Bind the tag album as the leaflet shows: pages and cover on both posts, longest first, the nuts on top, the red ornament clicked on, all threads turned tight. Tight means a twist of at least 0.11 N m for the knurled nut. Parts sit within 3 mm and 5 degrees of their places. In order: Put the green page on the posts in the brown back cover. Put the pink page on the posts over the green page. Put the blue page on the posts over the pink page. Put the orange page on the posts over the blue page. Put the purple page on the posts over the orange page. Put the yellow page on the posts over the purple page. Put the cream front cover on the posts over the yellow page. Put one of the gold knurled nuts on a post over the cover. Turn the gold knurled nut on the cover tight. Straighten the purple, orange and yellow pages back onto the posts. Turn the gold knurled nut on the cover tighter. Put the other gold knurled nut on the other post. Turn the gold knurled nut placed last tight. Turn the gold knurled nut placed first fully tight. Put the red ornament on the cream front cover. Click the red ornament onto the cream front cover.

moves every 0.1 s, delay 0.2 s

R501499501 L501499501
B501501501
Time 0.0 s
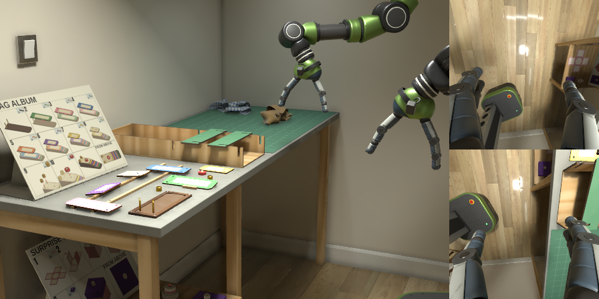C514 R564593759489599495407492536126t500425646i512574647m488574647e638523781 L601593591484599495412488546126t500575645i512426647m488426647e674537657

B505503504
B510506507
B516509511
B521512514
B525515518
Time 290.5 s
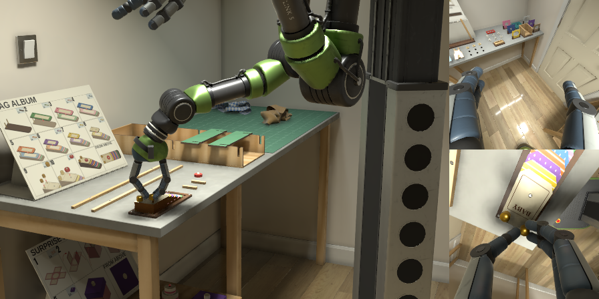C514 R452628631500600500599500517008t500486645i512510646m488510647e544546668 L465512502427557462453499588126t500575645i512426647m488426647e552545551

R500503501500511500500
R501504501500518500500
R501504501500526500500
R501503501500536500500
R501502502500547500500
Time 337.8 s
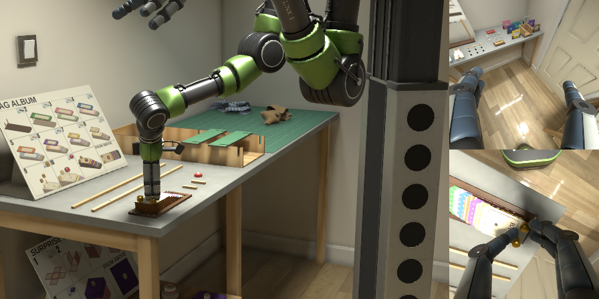C514 R453628632501600498521498402017t500482645i512516647m488516647e526541657 L465512502427557462453499588126t500575645i512426647m488426647e552545551

R500499500500427502500
R500500500499430503500
R499502500499436503500
R499504500499443503500
R498505500499456503500
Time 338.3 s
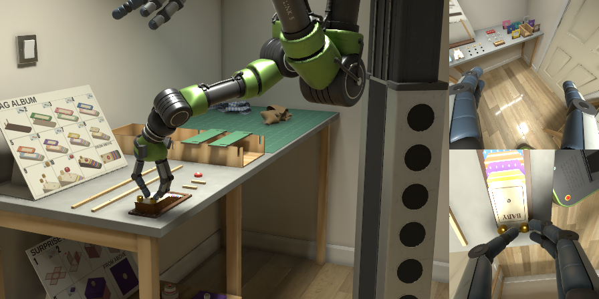C514 R453628632503600500594497467017t500482645i512516647m488516647e540545665 L465512502427556462453499588126t500575645i512426647m488426647e552545551

R499506500499470503500
R499504500499482502500
hold
hold
hold
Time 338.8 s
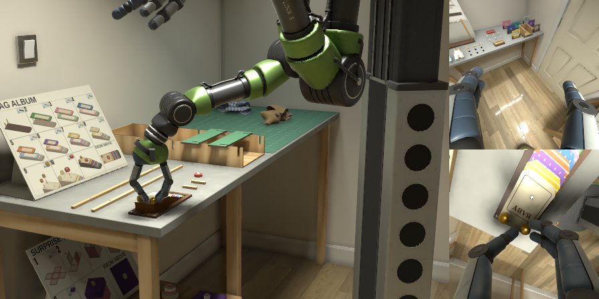C514 R453630631500600500597500524017t500482645i512516647m488516647e544546668 L465512502427557462453499588126t500575645i512426647m488426647e552545551

R501500501
hold
Rt500501500i500499500m500498500
Rt500505500i500495500m500494500
hold
Rt500505500i500494500m500494500
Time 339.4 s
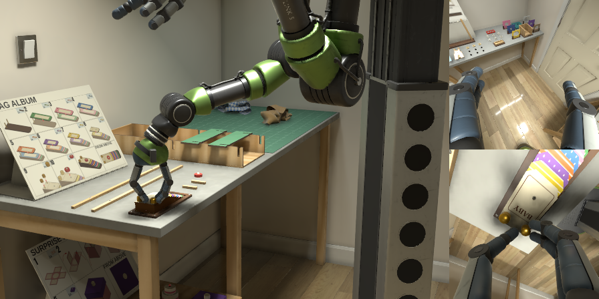C514 R452631631500600500596500527016t500483645i512516647m488515647e544546668 L465512502427556462453499588126t500575645i512426647m488426647e552545551

Ri500494500m500499499
Rt500502499i500498499m500496498
Rt500506497i500496497m500494497
R501500500500503500500t500504498i500498498m500495498
R501499500500508500500m500496499
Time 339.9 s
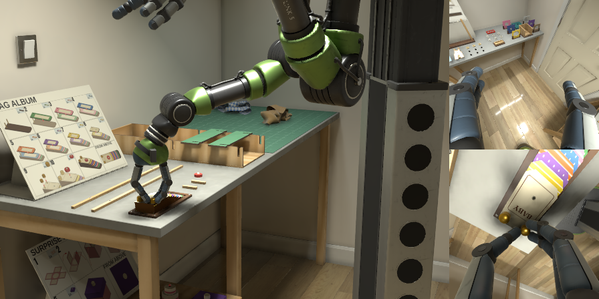C514 R453631631500600500596500527008t500486646i512512647m488512647e544546668 L465512502427556462453499588126t500575645i512426647m488426647e552545551

R501499501500516500500
R501499501500525500500
R501499502500536500500
R501499502500545500500
R501499502500552500500
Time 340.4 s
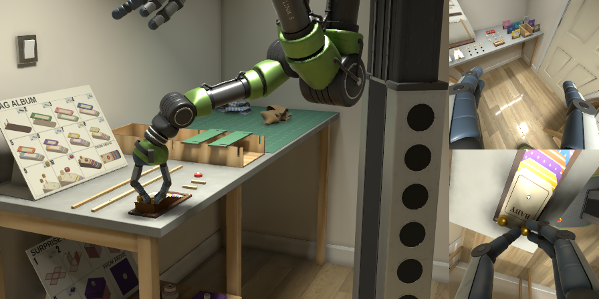C514 R453631631501600500600499509008t500486645i512511646m488511647e544546668 L465512502427556462453499588126t500575645i512426647m488426647e552545551

R501500502500558501500
R501499502500562501500
R501499501501563501500t500505498
R501499501501564500500t500506498
R501499501501564500500t500504499
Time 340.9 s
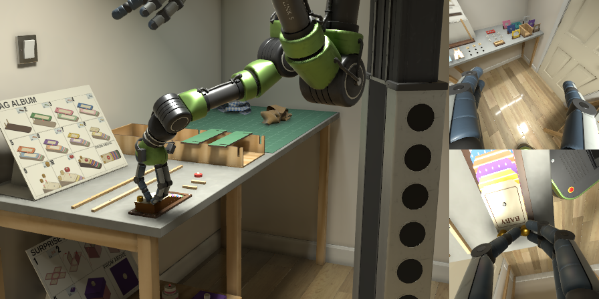C514 R453631632501600498579499439008t500486645i512511646m488511647e538545664 L465512502427557462453499588126t500575645i512426647m488426647e552545551

R501499501501564499500
R501499501501564499500t500505498i500498499m500496498
R502499501501562499500t500506498
R502500501500560499500i500497499
R502499501500554499500
